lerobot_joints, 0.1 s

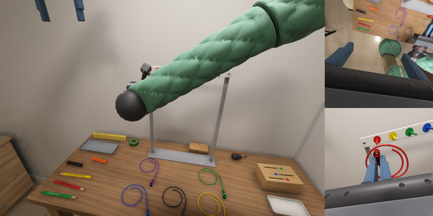R joints 128 5 -115 119 -148 96 123, 704 175 475, 100 0 0, 0 -100 0, 8. L joints -6 135 31 98 137 -99 28, 602 415 690, 0 0 -100, 0 -100 0, 110. Torso joints 621. Camera 151 23 651, 88 18 -45, 20 -98 0
{"right_j1.pos": 128.5, "right_j2.pos": 5.2, "right_j3.pos": -114.8, "right_j4.pos": 119.2, "right_j5.pos": -147.9, "right_j6.pos": 95.9, "right_j7.pos": 123.4, "right_grip.pos": 7, "left_j1.pos": -6.4, "left_j2.pos": 134.6, "left_j3.pos": 30.7, "left_j4.pos": 98.5, "left_j5.pos": 137.3, "left_j6.pos": -99.0, "left_j7.pos": 27.7, "left_grip.pos": 100, "t1.pos": 621.1}

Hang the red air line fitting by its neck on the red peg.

{"right_j1.pos": 128.3, "right_j2.pos": 5.3, "right_j3.pos": -114.9, "right_j4.pos": 118.6, "right_j5.pos": -148.1, "right_j6.pos": 95.4, "right_j7.pos": 123.1, "right_grip.pos": 0, "left_j1.pos": -6.4, "left_j2.pos": 134.5, "left_j3.pos": 30.7, "left_j4.pos": 98.5, "left_j5.pos": 137.3, "left_j6.pos": -99.0, "left_j7.pos": 27.7, "left_grip.pos": 100, "t1.pos": 621.1}
